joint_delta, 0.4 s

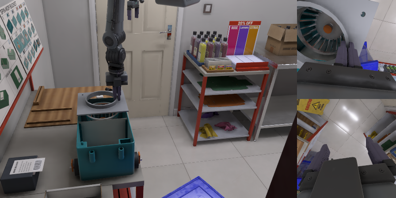R joints 102 49 -118 95 -70 6 136, 502 -329 389, 0 0 -100, 0 -100 0, 94. L joints 26 106 -110 113 -7 -8 -144, 38 560 219, 1 -1 -100, -75 -66 0, 7. Torso joints 752. Base. Camera -586 1430 795, 41 -78 -48, -88 -48 4

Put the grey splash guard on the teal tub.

L498493494494513502499493 B500500500
